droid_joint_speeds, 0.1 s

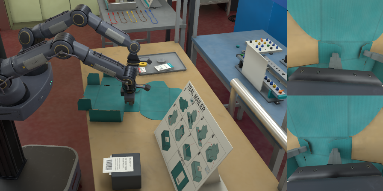R joints -12 69 -19 54 20 60 -6, 637 -70 23, -1 35 -94, 2 -94 -35, 0. L joints -16 68 -26 57 29 60 -9, 633 75 23, 0 -35 -94, 2 -94 35, 0. Torso joints 548. Base. Camera 799 -1393 977, -6 82 -56, 100 7 0

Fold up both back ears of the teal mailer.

[-0.09, -0.36, -0.09, 0.10, -0.13, 0.25, 0.07, 1.00, -0.12, -0.32, -0.12, 0.10, -0.17, 0.22, 0.10, 1.00, 0.000, 0.000, 0.000, 0.00]
